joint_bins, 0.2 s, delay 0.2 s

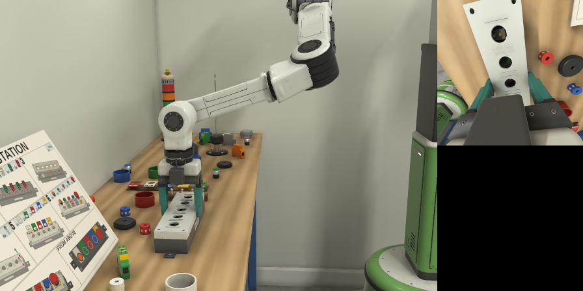R joints -94 67 109 90 114 72 87, 655 422 50, 0 0 -100, 100 0 0, 72. Torso joints 541. Base. Camera 435 1451 459, 12 -97 -23, -99 -12 -3

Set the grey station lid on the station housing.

128 128 128 128 128 128 128 222 128 128 128 128
